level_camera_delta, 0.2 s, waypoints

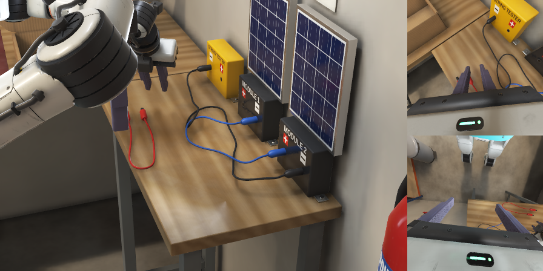R -145 482 917, 0 100 0, -27 0 96, 128. L -112 681 1392, 8 84 53, 99 1 -16, 30. Camera 767, 0 51 86, 100 -1 0

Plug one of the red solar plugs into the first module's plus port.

R500500500 L480512466502474500500
